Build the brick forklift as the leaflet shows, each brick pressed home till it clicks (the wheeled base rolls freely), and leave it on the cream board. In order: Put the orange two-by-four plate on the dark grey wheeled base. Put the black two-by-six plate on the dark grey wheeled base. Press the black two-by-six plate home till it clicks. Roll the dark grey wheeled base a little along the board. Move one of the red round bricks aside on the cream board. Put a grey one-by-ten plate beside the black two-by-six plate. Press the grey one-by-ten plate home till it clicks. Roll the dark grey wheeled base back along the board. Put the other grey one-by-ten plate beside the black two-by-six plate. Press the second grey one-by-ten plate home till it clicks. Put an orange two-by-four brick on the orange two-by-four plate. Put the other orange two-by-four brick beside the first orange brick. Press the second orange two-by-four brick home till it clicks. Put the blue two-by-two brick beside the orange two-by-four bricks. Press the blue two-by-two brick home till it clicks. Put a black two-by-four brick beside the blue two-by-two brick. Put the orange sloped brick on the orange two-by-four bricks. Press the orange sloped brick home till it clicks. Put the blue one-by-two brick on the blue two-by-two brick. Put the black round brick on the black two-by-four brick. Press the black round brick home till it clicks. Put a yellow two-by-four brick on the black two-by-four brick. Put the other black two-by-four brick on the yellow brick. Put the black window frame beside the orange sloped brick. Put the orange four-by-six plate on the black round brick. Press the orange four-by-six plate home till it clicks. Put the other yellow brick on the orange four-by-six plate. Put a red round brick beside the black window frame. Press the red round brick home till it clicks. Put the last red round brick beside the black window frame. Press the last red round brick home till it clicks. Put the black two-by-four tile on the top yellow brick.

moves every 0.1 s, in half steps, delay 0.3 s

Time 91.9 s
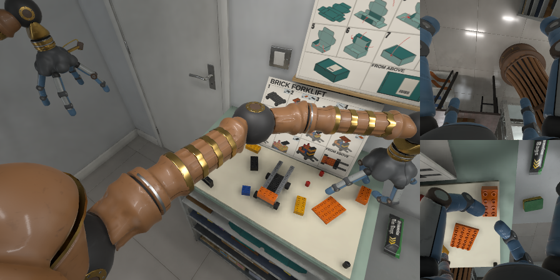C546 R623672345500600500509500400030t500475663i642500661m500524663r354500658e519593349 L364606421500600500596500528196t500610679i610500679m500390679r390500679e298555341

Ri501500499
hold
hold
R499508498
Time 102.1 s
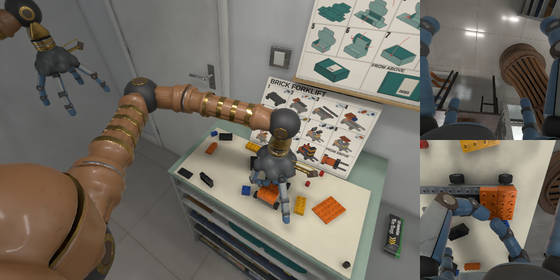C546 R540667351500600500401500485008t500486661i633500668m500513661r366500667e442588382 L364605421500600500596500528196t500610679i610500679m500390679r390500679e298555341

R499510498
R499510498
R498510499
R499510498
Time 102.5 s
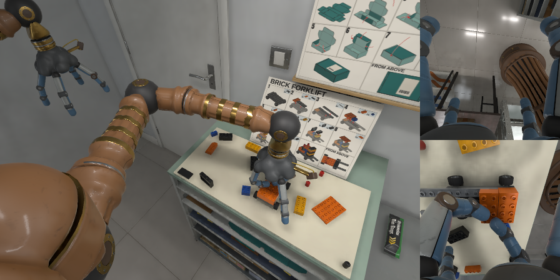C546 R540670351500600500401500486008t500486661i632500668m500513661r368500669e442590382 L364606421500600500596500528196t500610679i610500679m500390679r390500679e298555341

R499512498
R499516498
R499520498
R499524498
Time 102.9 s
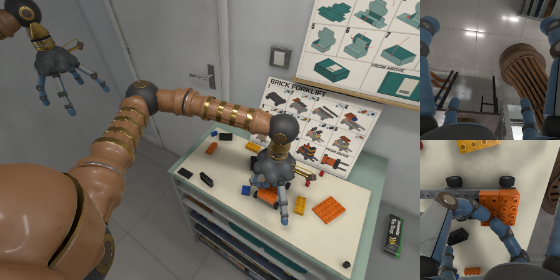C546 R540672351500600500401500486005t500487660i632500668m500512659r368500669e442591382 L363605421500600500596500528196t500610679i610500679m500390679r390500679e298555341

R499524496t500498504
R499524496
R499520496
R499508496
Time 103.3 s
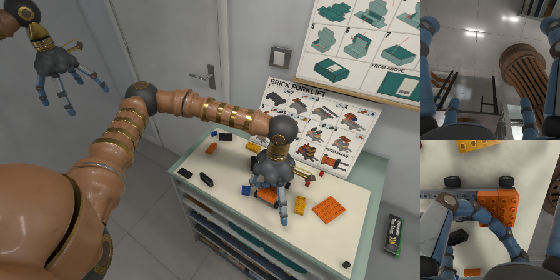C546 R540673351500600501401500486001t500490657i632500668m499510656r368500669e442592382 L363605420500600500596500528196t500610679i610500679m500390679r390500679e298555341

R499496496
R499488498
R497484495
R497484495m500500501
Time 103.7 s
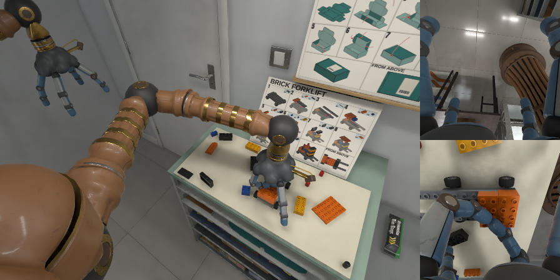C546 R540672351500600500401500486001t500490658i632500668m499511658r368500669e442591382 L364606421500600500596500528196t500610679i610500679m500390679r390500679e299556341

R499488498
R499492498t500499500i503500498m500501501r496500498
Rt500496501i509500493m500505502r490500493
Rt500494501i513500490m500507502r488500490
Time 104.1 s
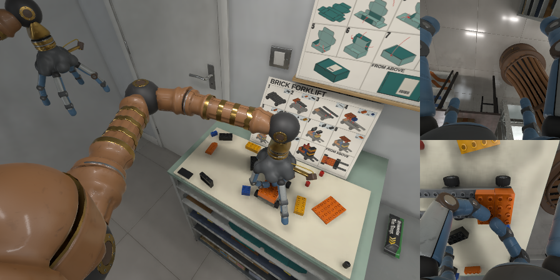C546 R540670351500600500401500486006t500487662i632500668m500513661r368500668e442589382 L364605421500600500596500528196t500610679i610500679m500390679r390500679e298555341

Ri511500491r493500494
Ri506500495r495500496
Rt500499500r495500496
Rr495500496
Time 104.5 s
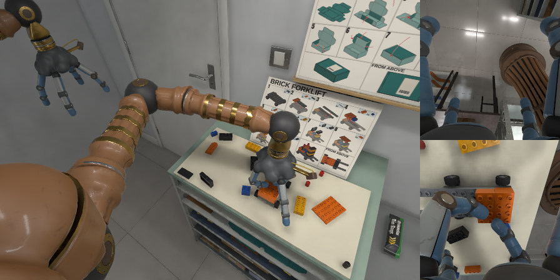C546 R540670351500600500401500486017t500481663i644500659m500518663r360500663e442589382 L364605421500600500596500528196t500610679i610500679m500390679r390500679e298555341

hold
hold
R499490498r499500499
R494482498500496500500
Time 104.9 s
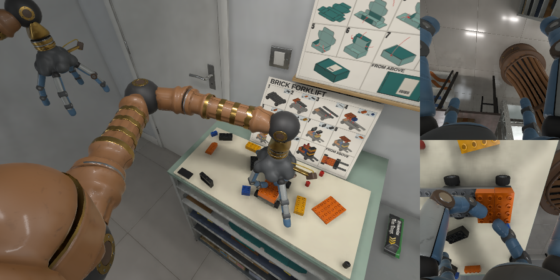C546 R540670351500600500401500486019t500480663i646500657m500519663r355500659e442589382 L364605421500600500596500528196t500610679i610500679m500390679r390500679e298555341

R477478501500488500500e471502500
R455478505500478500500t500497500m500503500
R433488509500466500500t500495500m500505500
R421500512500458500500
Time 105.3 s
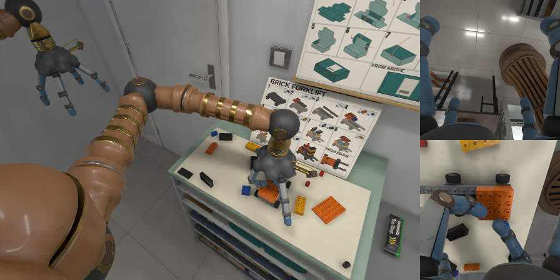C546 R538667351500600500402500482019t500480663i646500657m500519663r354500658e439589382 L364605421500600500596500528196t500610679i610500679m500390679r390500679e298555341

R432516511500464500500
R452530507500474500500
R475530501499486502500
R490522499
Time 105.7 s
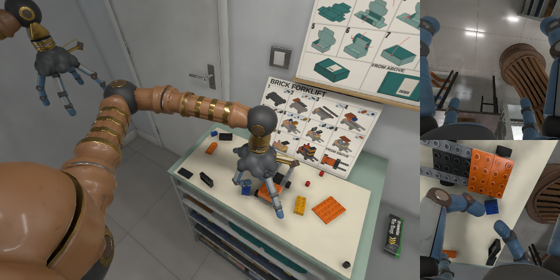C546 R523667354501600500410501456029t500476663i646500657m500524663r354500658e423589381 L363606421500600500596500528196t500610679i610500679m500390679r390500679e298555341

R497510497
R499502498502500501500
hold
hold
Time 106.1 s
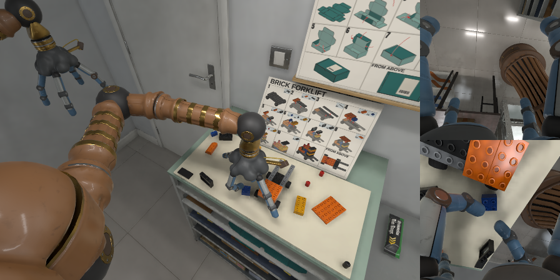C546 R520672355500600500413500450029t500476663i646500657m500524663r354500658e420592380 L364606421500600500596500528196t500610679i610500679m500390679r390500679e298555341

hold
R499498498
hold
hold
hold
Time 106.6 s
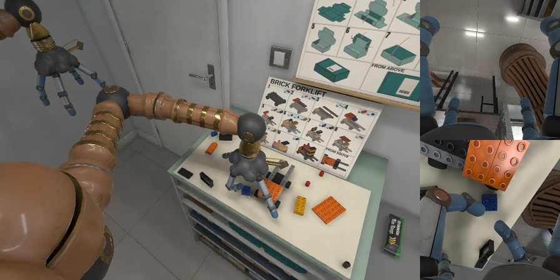C546 R519672355500600501413500450029t500476663i646500657m500524663r354500658e420592380 L364606421500600500596500528196t500610679i610500679m500390679r390500679e298555341

hold
R499508498500496500500
R499520498500492500500
R500528500
R500528500501498498500
R499522498
R499516498
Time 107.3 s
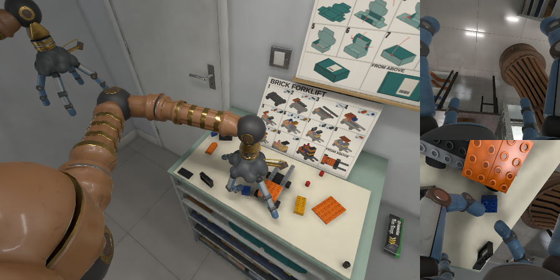C546 R519675355499600500415500447029t500476663i646500657m500524663r354500658e420594380 L364606421500600500596500528196t500610679i610500679m500390679r390500679e298555341

R499510498
R499504496
R499500498
hold
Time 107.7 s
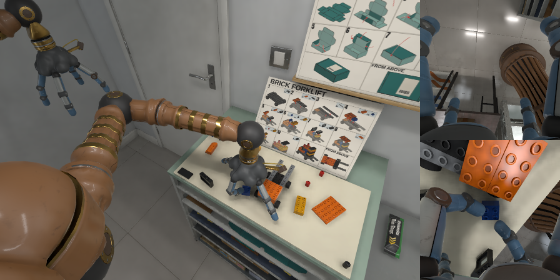C546 R520681355500600500415500447029t500476663i646500657m500524663r354500658e420597380 L364606421500600500596500528196t500610679i610500679m500390679r390500679e298555341

R499498498t500503500m500497500
Rt500505500m500495500
Rt500505500m500495500
Rt500500499m500499499
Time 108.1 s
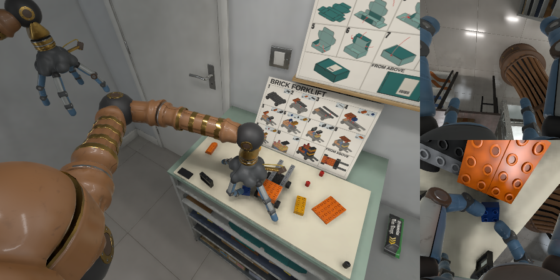C546 R520681355500600500415500447026t500477663i646500657m500523663r354500658e420597380 L364606421500600500596500528196t500610679i610500679m500390679r390500679e298555341

Rt500502498i496500503m500496497r503500503
Ri493500506r506500505
Rt500503498i492500506m500495497r506500505
Ri493500506
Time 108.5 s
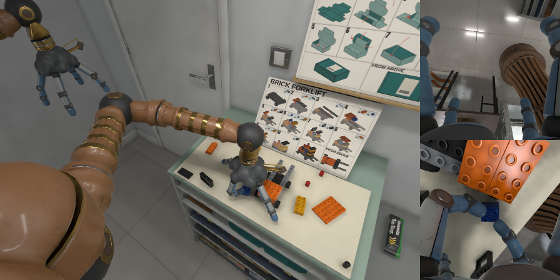C546 R520681355500600500415500447025t500478663i644500659m500522664r355500659e420597380 L364606421500600500596500528196t500610679i610500679m500390679r390500679e298555341

Ri493500505r505500504
Ri494500504r506500504
hold
R499496498r504500502
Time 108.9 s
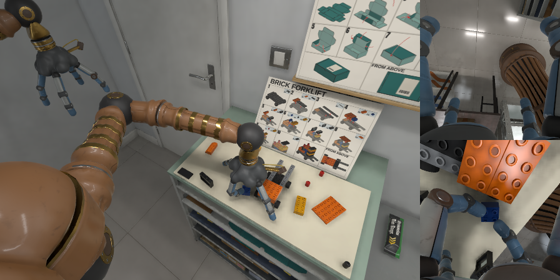C546 R520681355500600500415500447025t500478663i635500666m500522664r362500664e420597379 L364606421500600500596500528196t500610679i610500679m500390679r390500679e298555341

R499486498r503500502
R499474498
R501452498
R507434498500502500500
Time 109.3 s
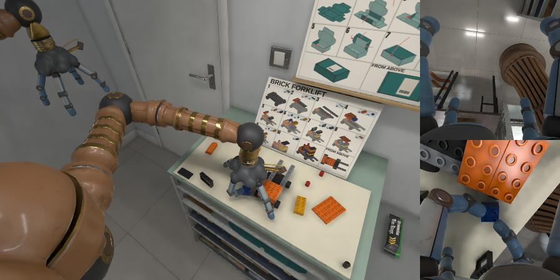C546 R520680355500600500415500447025t500478663i632500668m500522664r367500667e420597380 L364606421500600500596500528196t500610679i610500679m500390679r390500679e298555341

R525428499499510502500
R545434503499520502500
R569460506500532500500
R586486506500538500500e581502507
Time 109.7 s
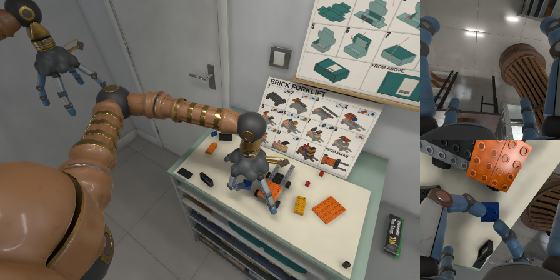C546 R522667355500600501414500450025t500478663i632500668m500522664r369500669e422589381 L363606421500600500596500528196t500610679i610500679m500390679r390500679e298555341

R585498508500538500500
R573502507501532498500
R549504504501522498500
R525504499502512499500
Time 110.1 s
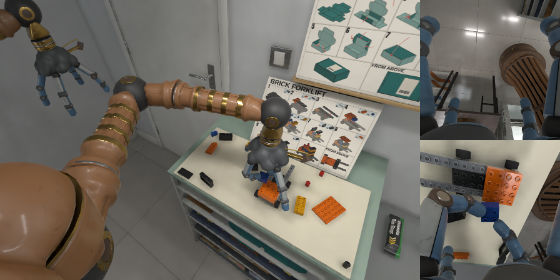C546 R539663357499600500403499474025t500478663i632500668m500522664r369500669e439587382 L364606421500600500596500528196t500610679i610500679m500390679r390500679e298555341

R509502498502506499500
hold
R499498498501500498500
R499498498
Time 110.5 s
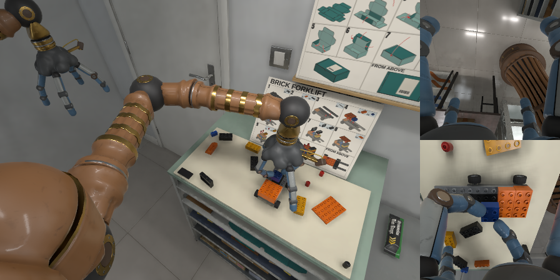C546 R547664358500600501401500486025t500478663i632500668m500522664r369500669e447587382 L363605421500600500596500528196t500610679i610500679m500390679r390500679e298555341

R499500498
R501510498500498500500
R501520498
R499522496
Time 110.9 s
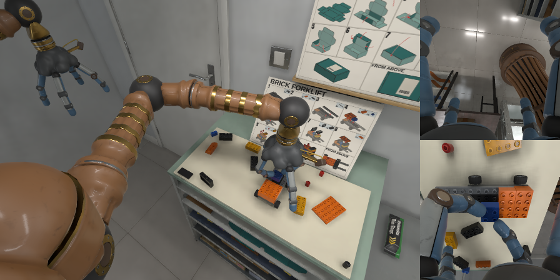C546 R547664358500600501401500486025t500478663i632500668m500522664r369500669e446587382 L364606421500600500596500528196t500610679i610500679m500390679r390500679e298555341

R497518495
R497510495500500500500
R497506497
hold
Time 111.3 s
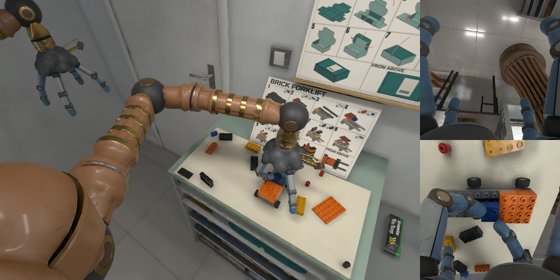C546 R547669358500600500401500486025t500478663i632500668m500522664r369500669e447590382 L364606421500600500596500528196t500610679i610500679m500390679r390500679e298555341

hold
hold
R499498498498500499500
R499500498499500498500
R499502498
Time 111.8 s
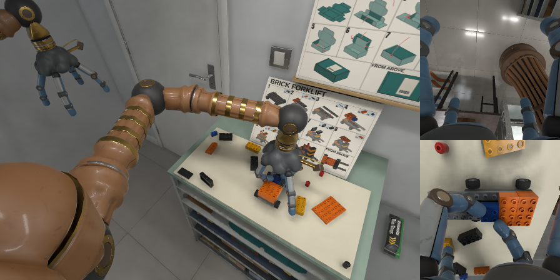C546 R547670358500600500401500486025t500478663i632500668m500522664r369500669e447590382 L364606421500600500596500528196t500610679i610500679m500390679r390500679e298555341

R499504498
R499508498498500499500
R499512498
R499516498
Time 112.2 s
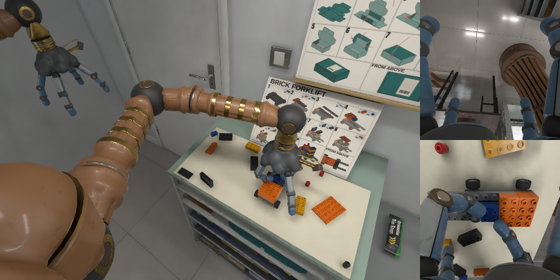C546 R547671358501600499401501485025t500478663i632500668m500522663r369500669e446591382 L364606421500600500596500528196t500610679i610500679m500390679r390500679e298555341

R499518498
R499516498m500497500
hold
hold
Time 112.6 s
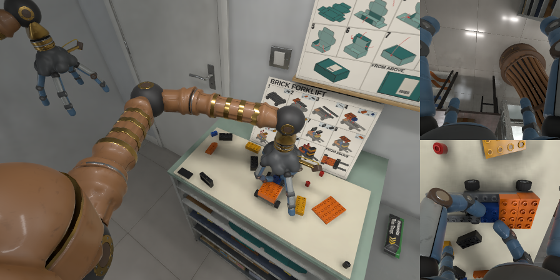C546 R547672358501600499401501485025t500476663i632500668m500521661r369500669e446592382 L363605420500600500596500528196t500610679i610500679m500390679r390500679e298555341

R499506498t500502499m500498500
R499500498t500500501m500499500
R499496498t500499500m500501500
R499494498t500498500
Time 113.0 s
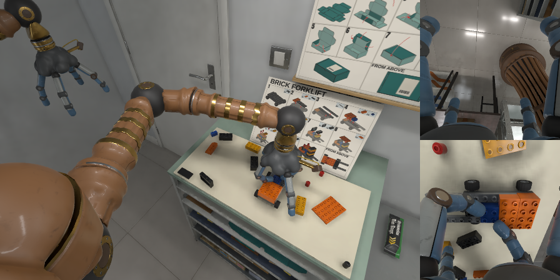C546 R547672358501600499401500485026t500476663i632500668m500522661r369500669e446592382 L364606421500600500596500528196t500610679i610500679m500390679r390500679e298555341

Rm500501500
R497494497i505500497m500502501r495500496
Ri509500493m500502501r490500493
Ri510500492m500502501r489500492
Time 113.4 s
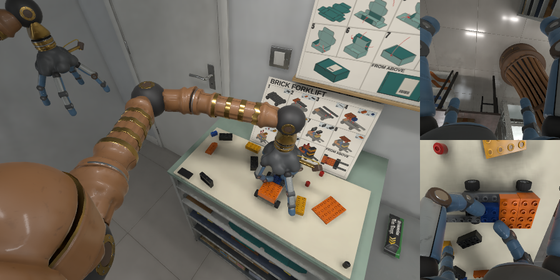C546 R547671358501600498401501485028t500475663i632500668m500522661r369500668e446592382 L364605421500600500596500528196t500610679i610500679m500390679r390500679e298555341

Ri508500493m500502501r491500493
Ri506500496
Rr497500497
R499494496i502500499
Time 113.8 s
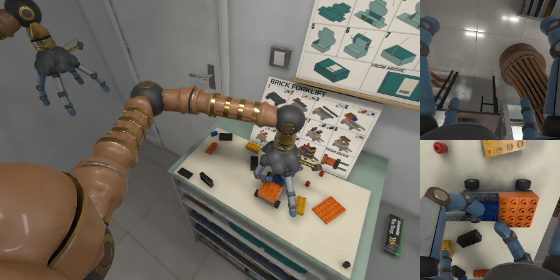C546 R547671358501600499401501485030t500474663i642500660m500524662r358500661e445591382 L364605421500600500596500528196t500610679i610500679m500390679r390500679e298555341

R499488496t500503500m500497500r498500499
R499480498t500509500m500492500
R498476499t500507500m500494500
R496478499502500501500t500502499i498500502m500496498r504500503
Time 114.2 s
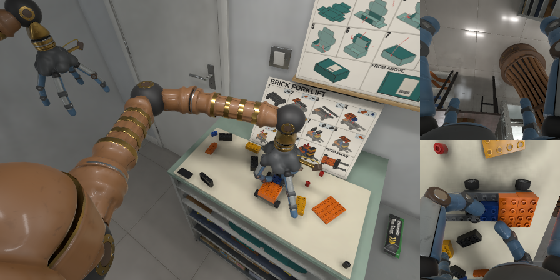C546 R547670358501600499401501485028t500476663i646500657m500524663r354500657e446591382 L364606421500600500596500528196t500610679i610500679m500390679r390500679e298555341

R496484501503500503500t500502500i500500499m500498500r501500500
R498496501t500505500m500495500r499500499
R498504499t500505500i501500499m500496501
Rt500501500i503500497m500499500
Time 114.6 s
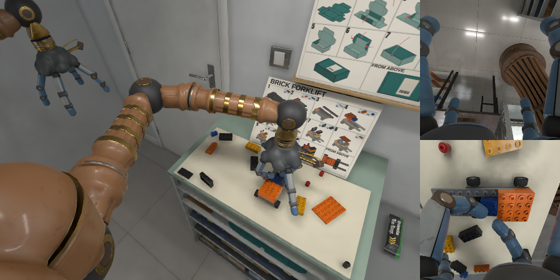C546 R546666358500600500401500486018t500481663i645500659m500518662r357500659e446588382 L364606421500600500596500528196t500610679i610500679m500390679r390500679e298555341

Rt500502499i502500498m500497498r504500503
Rt500501500i504500496m500498500r500500501
Rt500502499i503500497m500497499r502500502
R499500498i501500499m500498499r504500504
R501506498t500500501i505500496m500500501r499500499
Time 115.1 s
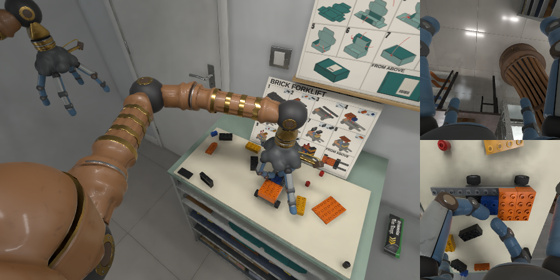C546 R546667359500600500401500485007t500487662i641500662m500514662r355500658e446588382 L364606421500600500596500528196t500610679i610500679m500390679r390500679e298555341

R501510498i505500496
R499510498m500501501
R499510498i504500496
R498510499i502500498
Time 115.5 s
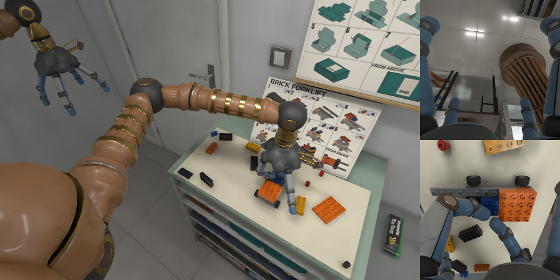C546 R547668359500600500401500485007t500487663i642500661m500513663r356500659e446589382 L364606421500600500596500528196t500610679i610500679m500390679r390500679e298555341

R498510499
R497510497
R497512497
R499516498
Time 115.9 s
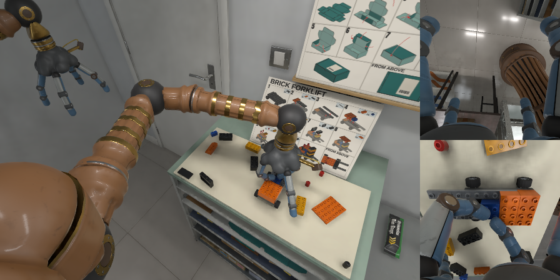C546 R547671359500600500401500485007t500487663i646500658m500513662r354500657e446590382 L364605421500600500596500528196t500610679i610500679m500390679r390500679e298555341

R501518498
Rm501501503
Rt500497503m501503503
R499506498t500499502i496500503m501501501r504500504
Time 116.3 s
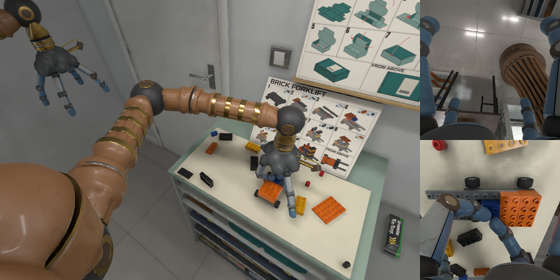C546 R546672359500600500401500485003t500489660i646500658m499512660r354500657e446591382 L363605420500600500596500528196t500610679i610500679m500390679r390500679e298555341

R499498498i493500506r506500505
R499492498i492500506m500501501r508500506
R497488497i493500506r508500506
R497486497t500497502i506500495m500502502r494500495
R499488498t500495501m500505502r492500494
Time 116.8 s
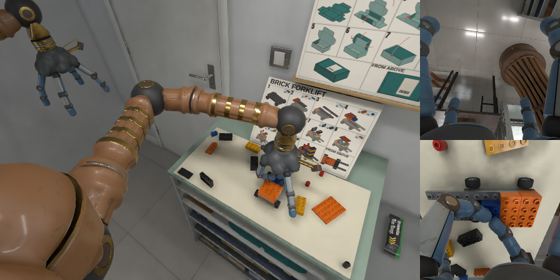C546 R547672359500600500401500486002t500490660i641500662m500512660r359500661e446590382 L364606421500600500596500528196t500610679i610500679m500390679r390500679e298555341

Rt500492501m500508502
hold
R499498498
hold
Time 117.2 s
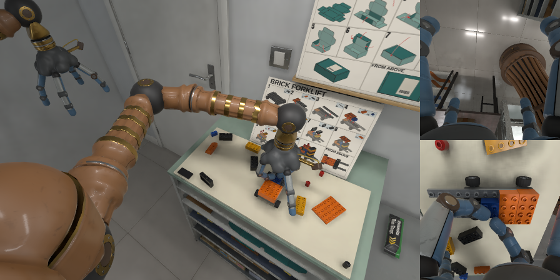C546 R546670359500600500401500485013t500484663i645500659m500516662r354500658e446589382 L363605421500600500596500528196t500610679i610500679m500390679r390500679e298555341

hold
R496488499
R492480506500498500500
R482480526500494500500e475500501
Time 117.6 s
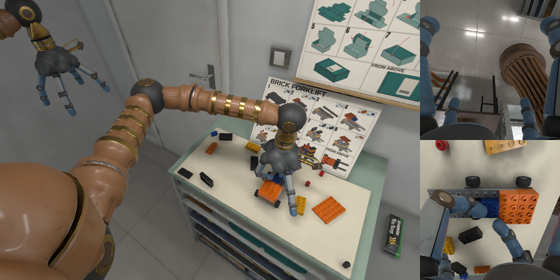C546 R546670359500600500401500485020t500480663i645500658m500520663r354500658e446589382 L364606421500600500596500528196t500610679i610500679m500390679r390500679e298555341

R469484547500490500500t500497500m500503500
R454488570500484500500t500495500m500505500
R443490588500480500500t500496500m500504500
R436494596500478500500
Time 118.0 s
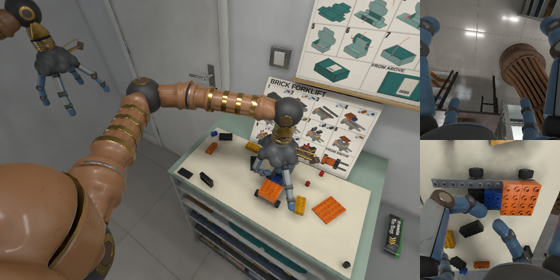C546 R541666367500600500402500480023t500479663i646500658m500521663r354500658e441588382 L364605421500600500596500528196t500610679i610500679m500390679r390500679e298555341

R435496600502478501500
R435498600502476501500
R437498600502476501500
R435498602502478501500e459512492
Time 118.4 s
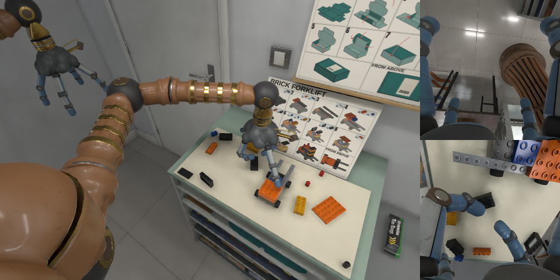C546 R529665387500600500406500465029t500476663i646500658m500524663r354500658e426587381 L363606421500600500596500528196t500610679i610500679m500390679r390500679e298555341

R435500602502478501500e465514492
R438506598502478499500e474508495
R442512591502480499500
R451518573502482501500
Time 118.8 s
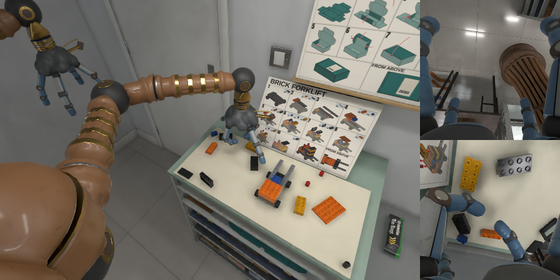C546 R515665410500600499414499449029t500476663i646500658m500524663r354500658e416588380 L364605421500600500596500528196t500610679i610500679m500390679r390500679e298555341

R463520554502486501500
R478520531
R490516514504498501500
R498508501
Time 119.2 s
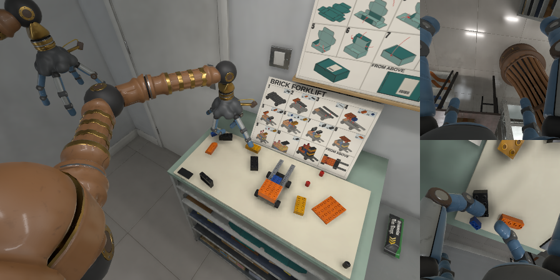C546 R505669427500600499422500438029t500476663i646500658m500524663r354500658e413589379 L364605421500600500596500528196t500610679i610500679m500390679r390500679e298555341

hold
hold
hold
R501508498
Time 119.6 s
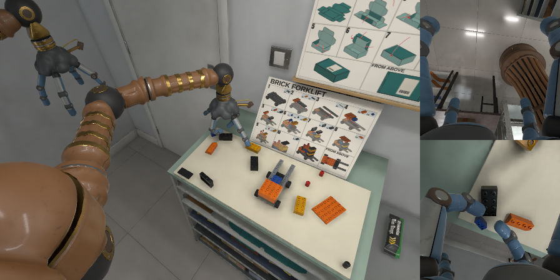C546 R504672429500600500422500437029t500476663i646500658m500524663r354500658e413590379 L364605421500600500596500528196t500610679i610500679m500390679r390500679e298555341

R502520501
R501528498
R499528498
R499522498
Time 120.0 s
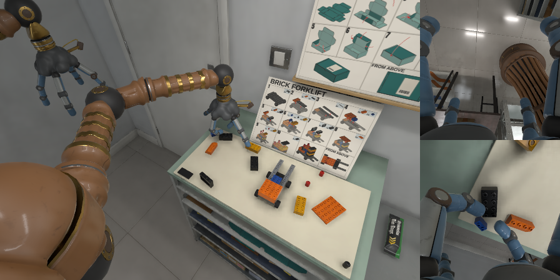C546 R504674430500600501422500437029t500476663i646500658m500524663r354500658e413592379 L364606421500600500596500528196t500610679i610500679m500390679r390500679e298555341

R499514498
R499508498
R499504498
hold
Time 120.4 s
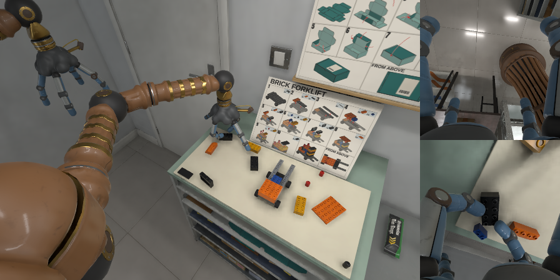C546 R504680430500600500422500437029t500476663i646500658m500524663r354500658e414594379 L364606421500600500596500528196t500610679i610500679m500390679r390500679e298555341

hold
Rt500503500m500497500
R499498498t500505500m500495500
Rt500505500m500495500
Rt500501499m500499499
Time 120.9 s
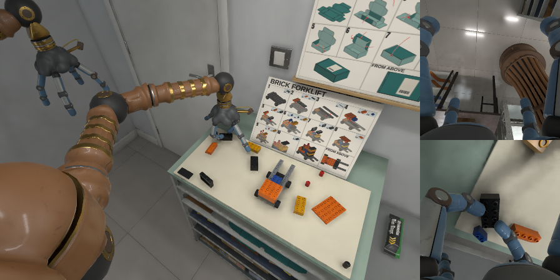C546 R504681430500600501422500437028t500476663i646500658m500524663r354500658e414595379 L364606421500600500596500528196t500610679i610500679m500390679r390500679e298555341

Rt500502497i497500503m500496496r502500502
Ri493500506r504500504
Rt500503498m500495497r506500505
Rm500495498r505500504
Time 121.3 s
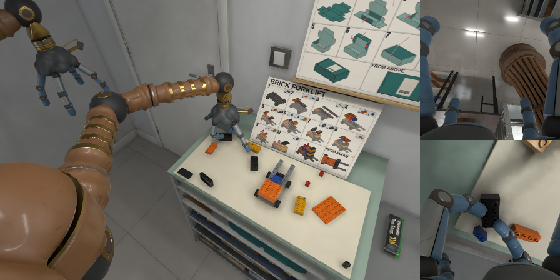C546 R504681430500600501422500437025t500478663i645500659m500523663r355500658e414595379 L364606421500600500596500528196t500610679i610500679m500390679r390500679e298555341

Ri496500503r504500503
Ri496500503r505500504
hold
R499496498i496500502r504500503
